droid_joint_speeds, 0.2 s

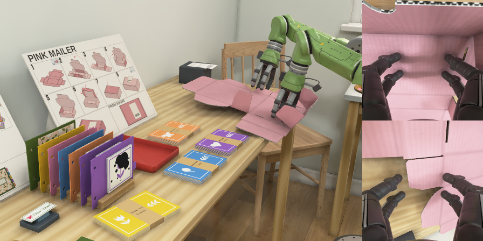R joints 8 10 29 68 161 123 45, 583 -166 821, 16 38 -91, -4 93 38, 70, tips 19 -43 147, 18 43 147, -18 43 146, -18 -42 147. L joints -28 -29 64 70 32 -113 -26, 441 28 799, 22 -1 -97, 2 100 -1, 75, tips 18 45 146, 18 -45 146, -18 -45 146, -18 46 146. Torso joints 682. Base. Camera 124 1471 1278, 41 -84 -34, -89 -45 2

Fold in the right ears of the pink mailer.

[-0.18, -0.02, -0.02, 0.04, 0.03, -0.09, 0.22, 0.44, 0.000, 0.000, 0.000, 0.000, 0.000, 0.000, 0.000, 0.000, 0.000, 0.000, 0.000, 0.000, 0.00, 0.01, 0.00, -0.01, 0.00, 0.00, 0.01, 0.37, 0.000, 0.000, 0.000, 0.000, -0.004, 0.005, 0.000, 0.000, 0.000, 0.000, 0.000, 0.000, 0.000, 0.000, 0.000, 0.00]
